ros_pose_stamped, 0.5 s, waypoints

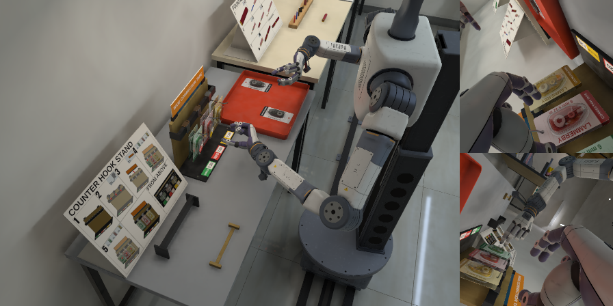R 416 -211 217, 86 48 -17, -48 87 0, 50, tips 15 14 124, 24 79 125, 6 79 125, -10 40 66, -21 39 60. L 560 91 150, 97 -23 -7, 23 97 3, 65, tips 15 -7 125, 24 -87 126, 6 -87 125, -10 -41 66, -22 -39 59. Base. Camera 343 1162 1182, 14 -68 -72, -98 -19 0
right_pose: {position: {x: 0.4157, y: -0.2107, z: 0.2172}, orientation: {x: -0.191, y: 0.739, z: 0.162, w: 0.625}}
right_gripper: {position: 0.0498}
right_thumb: {thumb_x: 0.0153, thumb_y: 0.0144, thumb_z: 0.1238}
right_index: {index_x: 0.0239, index_y: 0.0794, index_z: 0.1252}
right_middle: {middle_x: 0.0061, middle_y: 0.0791, middle_z: 0.1250}
right_ring: {ring_x: -0.0096, ring_y: 0.0405, ring_z: 0.0656}
right_little: {little_x: -0.0213, little_y: 0.0391, little_z: 0.0599}
left_pose: {position: {x: 0.5596, y: 0.0906, z: 0.1495}, orientation: {x: 0.096, y: 0.726, z: -0.068, w: 0.678}}
left_gripper: {position: 0.0646}
left_thumb: {thumb_x: 0.0150, thumb_y: -0.0072, thumb_z: 0.1245}
left_index: {index_x: 0.0241, index_y: -0.0870, index_z: 0.1259}
left_middle: {middle_x: 0.0062, middle_y: -0.0866, middle_z: 0.1254}
left_ring: {ring_x: -0.0100, ring_y: -0.0406, ring_z: 0.0658}
left_little: {little_x: -0.0216, little_y: -0.0393, little_z: 0.0591}
base: {forward: 0.0000, left: 0.0000, turn_left: 0.000}

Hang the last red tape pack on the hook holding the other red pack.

right_pose: {position: {x: 0.4156, y: -0.2104, z: 0.2173}, orientation: {x: -0.191, y: 0.740, z: 0.161, w: 0.625}}
right_gripper: {position: 0.0500}
right_thumb: {thumb_x: 0.0154, thumb_y: 0.0143, thumb_z: 0.1238}
right_index: {index_x: 0.0238, index_y: 0.0795, index_z: 0.1251}
right_ring: {ring_x: -0.0096, ring_y: 0.0405, ring_z: 0.0654}
right_little: {little_x: -0.0210, little_y: 0.0391, little_z: 0.0595}
left_pose: {position: {x: 0.4887, y: 0.2019, z: 0.1833}, orientation: {x: 0.094, y: 0.722, z: -0.070, w: 0.682}}
left_gripper: {position: 0.0800}
left_thumb: {thumb_x: 0.0151, thumb_y: 0.0003, thumb_z: 0.1244}
left_index: {index_x: 0.0241, index_y: -0.0945, index_z: 0.1256}
left_middle: {middle_x: 0.0061, middle_y: -0.0945, middle_z: 0.1253}
left_ring: {ring_x: -0.0100, ring_y: -0.0407, ring_z: 0.0659}
left_little: {little_x: -0.0214, little_y: -0.0393, little_z: 0.0592}
